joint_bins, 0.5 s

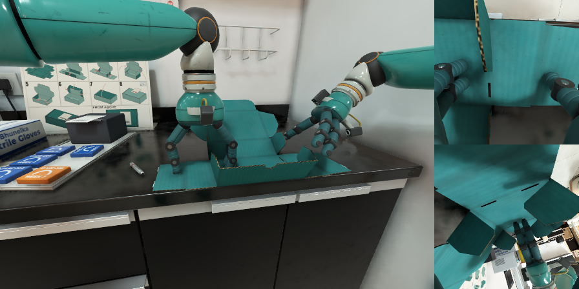R joints 69 50 -45 56 117 -87 -156, 561 -201 42, -13 71 -69, -96 8 26, 126, tips 0 -99 128, 12 100 130, -12 99 131. L joints 87 24 -61 70 75 -94 -23, 527 5 18, 0 -1 -100, -11 99 -1, 88, tips 0 53 145, 12 -52 147, -12 -52 146. Torso joints 470. Base. Head -3 20. Camera 200 -5 182, 94 -5 -34, -6 -100 0

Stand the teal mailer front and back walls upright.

118 121 133 148 127 143 133 255 128 128 128 128 129 127 128 128 128 128 128 128 128 128 128 128 177 128 128 128 128 128 128 128 127 128 128 128 128 128 128 128
